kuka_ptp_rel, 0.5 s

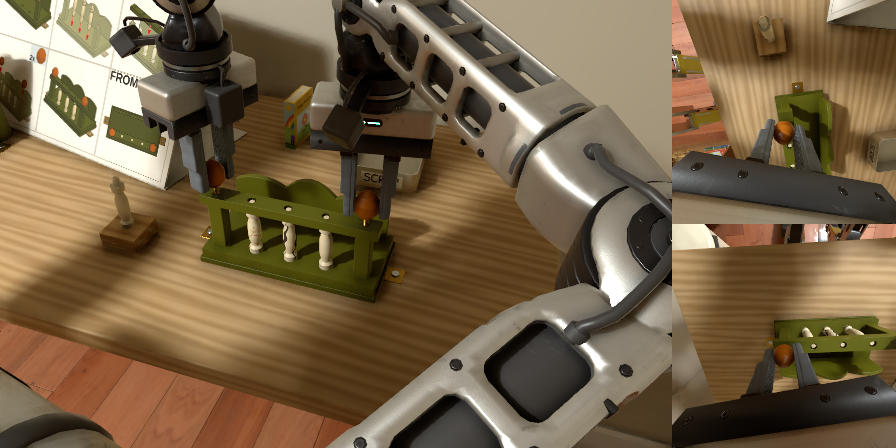R joints 110 31 -86 91 -72 103 -140, 447 -122 124, 0 0 -100, -37 93 0, 26. L joints 141 14 -125 93 -40 76 137, 411 51 123, -1 0 -100, 99 -17 -1, 26. Torso joints 235. Base. Camera 24 -313 471, 68 37 -63, 49 -87 2

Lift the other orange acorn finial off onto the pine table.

R: PTP_REL {A1 2.91, A2 11.59, A3 -6.53, A4 21.05, A5 2.60, A6 -7.57, A7 50.28}
R: GRIP(0.5)
L: PTP_REL {A1 -0.14, A2 5.02, A3 5.00, A4 19.54, A5 -6.38, A6 -7.31, A7 -13.05}
L: GRIP(0.0)
SET_torso({t1 -1.6})
